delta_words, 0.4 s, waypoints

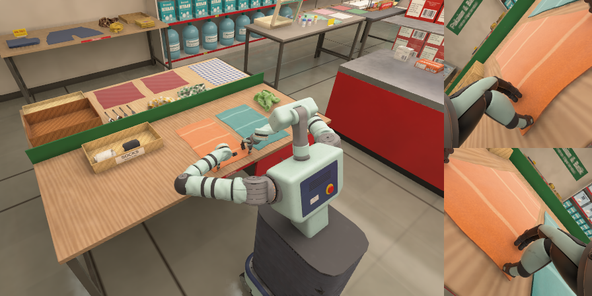R 149 1046 1231, 0 100 0, -58 0 81, 40, tips 13 13 104, 18 66 105, 3 66 105. L -37 1048 1100, 0 100 0, 58 0 -81, 40, tips 13 -13 105, 18 -65 105, 4 -65 105. Base. Camera 1814, 0 64 77, 100 0 0

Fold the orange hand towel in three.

R down 3 open 1t500500500i500499500m500501500 L down 8 away 1t500500500i500499500m500500500 B500500500
